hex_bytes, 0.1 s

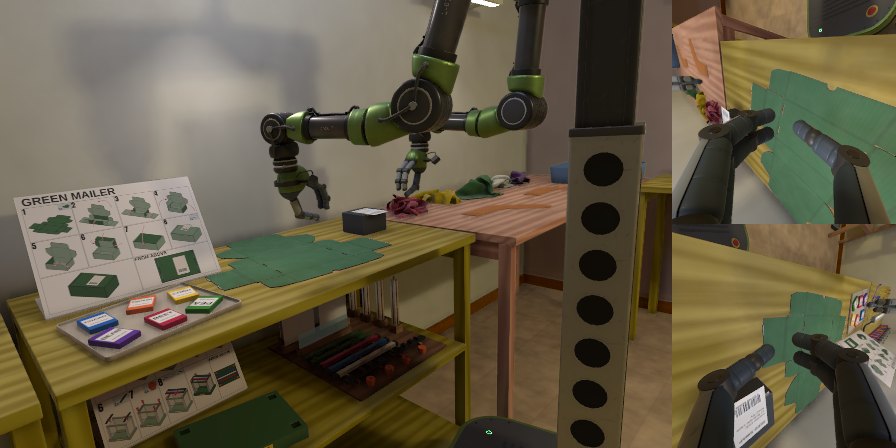R 209 206 1409, -45 74 -50, -50 -67 -55, 19, tips 0 -19 146, 12 17 146, -12 17 146. L -60 204 1130, 48 74 46, -54 67 -51, 19, tips 0 18 145, 12 -18 146, -12 -18 146. Base. Camera 373, -1 21 98, 100 7 0

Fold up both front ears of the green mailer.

801809806809800800D9180080080080080080080080080080180A7FB809800800D8780080080080080080080080080082F9417C7
